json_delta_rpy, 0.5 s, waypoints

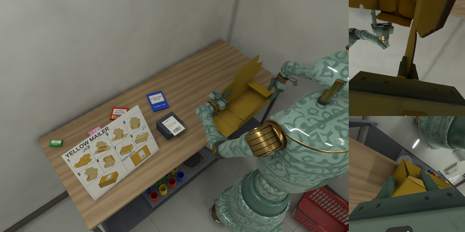R 428 -266 874, 2 29 -96, -87 47 13, 67. L 515 -5 953, 22 -96 18, 98 22 1, 2. Base. Camera -220 761 2057, 52 -28 -80, -46 -89 1

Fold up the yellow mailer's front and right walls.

{"right": {"position": {"x": 2.0, "y": 5.6, "z": 19.8}, "rotation": {"roll": 18.2, "pitch": 16.8, "yaw": -8.6}, "grip": 0.69}, "left": {"position": {"x": -0.4, "y": -0.4, "z": -1.5}, "rotation": {"roll": 0.2, "pitch": 0.2, "yaw": -0.4}, "grip": 0.00}}
